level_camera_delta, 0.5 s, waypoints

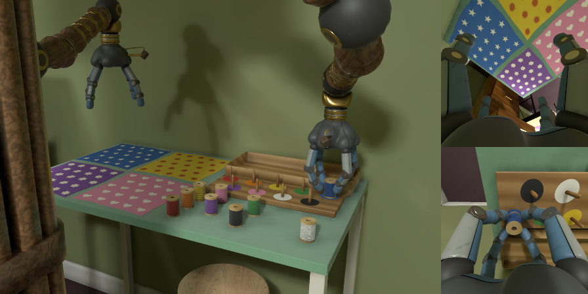R 303 397 1067, 1 100 0, -31 0 95, 45, tips 0 -32 179, 33 0 179, 0 32 179, -32 0 179. L -355 215 1371, 0 100 0, 89 0 -45, 195, tips 0 110 179, 110 0 179, 0 -110 179, -110 0 179. Base. Camera 1232, 0 27 96, 100 0 0

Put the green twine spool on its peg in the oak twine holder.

R493466497500500500504t500498500i500500500m500501500r498500500 L500500500500500500500 B500500500
